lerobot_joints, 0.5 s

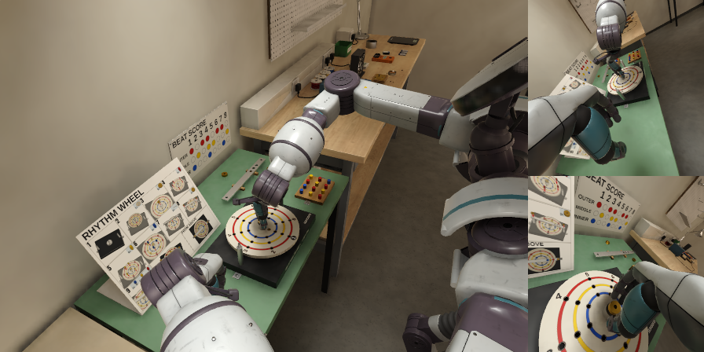R joints 118 19 -107 105 65 -104 143, 676 -3 102, 0 -1 -100, 55 -84 1, 36, tips 21 30 153, 33 87 154, 9 86 154. L joints 95 83 -68 112 111 -62 -43, 598 388 215, 1 0 -100, -42 91 0, 42, tips 22 -27 153, 34 -89 154, 9 -89 154. Torso joints 446. Base. Camera 246 748 923, 39 -70 -60, -89 -46 -4
{"right_j1.pos": 118.1, "right_j2.pos": 19.1, "right_j3.pos": -106.9, "right_j4.pos": 105.4, "right_j5.pos": 65.3, "right_j6.pos": -104.5, "right_j7.pos": 143.5, "right_grip.pos": 30, "right_thumb_x.pos": 21.0, "right_thumb_y.pos": 29.9, "right_thumb_z.pos": 153.1, "right_index_x.pos": 33.3, "right_index_y.pos": 86.6, "right_index_z.pos": 154.1, "right_middle_x.pos": 8.6, "right_middle_y.pos": 86.0, "right_middle_z.pos": 154.2, "left_j1.pos": 95.3, "left_j2.pos": 82.8, "left_j3.pos": -68.3, "left_j4.pos": 112.1, "left_j5.pos": 111.4, "left_j6.pos": -62.1, "left_j7.pos": -42.6, "left_grip.pos": 36, "left_thumb_x.pos": 21.6, "left_thumb_y.pos": -26.6, "left_thumb_z.pos": 152.8, "left_index_x.pos": 33.6, "left_index_y.pos": -89.1, "left_index_z.pos": 154.2, "left_middle_x.pos": 8.5, "left_middle_y.pos": -89.4, "left_middle_z.pos": 154.2, "t1.pos": 445.5, "forward.pos": 0.0, "left.pos": 0.0, "turn_left.pos": 0.0}

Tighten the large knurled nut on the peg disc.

{"right_j1.pos": 123.1, "right_j2.pos": 27.7, "right_j3.pos": -113.2, "right_j4.pos": 116.1, "right_j5.pos": 49.9, "right_j6.pos": -81.6, "right_j7.pos": 112.3, "right_grip.pos": 30, "right_thumb_x.pos": 20.9, "right_thumb_y.pos": 29.7, "right_thumb_z.pos": 153.1, "right_index_x.pos": 33.3, "right_index_y.pos": 86.4, "right_index_z.pos": 154.1, "right_middle_x.pos": 8.5, "right_middle_y.pos": 86.0, "right_middle_z.pos": 154.2, "left_j1.pos": 95.5, "left_j2.pos": 82.8, "left_j3.pos": -68.2, "left_j4.pos": 112.0, "left_j5.pos": 111.5, "left_j6.pos": -62.2, "left_j7.pos": -42.6, "left_grip.pos": 36, "left_thumb_x.pos": 21.7, "left_thumb_y.pos": -26.5, "left_thumb_z.pos": 152.8, "left_index_x.pos": 33.5, "left_index_y.pos": -89.1, "left_index_z.pos": 154.3, "left_middle_x.pos": 8.5, "left_middle_y.pos": -90.0, "left_middle_z.pos": 154.3, "t1.pos": 444.6, "forward.pos": 0.0, "left.pos": -0.1, "turn_left.pos": 0.0}
